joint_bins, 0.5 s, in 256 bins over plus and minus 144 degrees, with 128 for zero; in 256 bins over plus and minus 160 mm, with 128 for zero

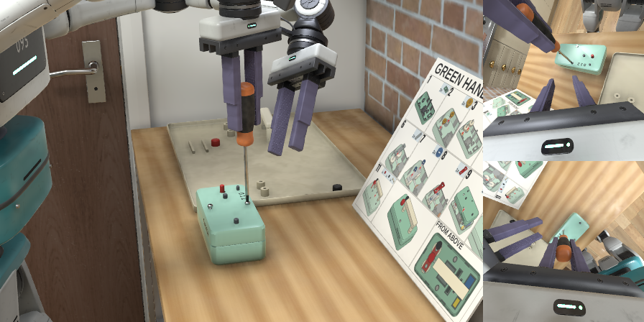R joints 121 -11 -111 63 -50 83 108, 451 102 209, 0 0 -100, -69 -73 0, 29. L joints 98 42 -104 69 140 -79 55, 516 156 146, -20 -62 -75, -62 68 -40, 46. Torso joints 380. Base. Camera 529 -1031 574, -7 93 -36, 100 6 -3

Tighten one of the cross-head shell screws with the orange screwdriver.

132 126 122 128 136 126 163 2 128 128 128 128 128 128 128 92 129 128 128 128
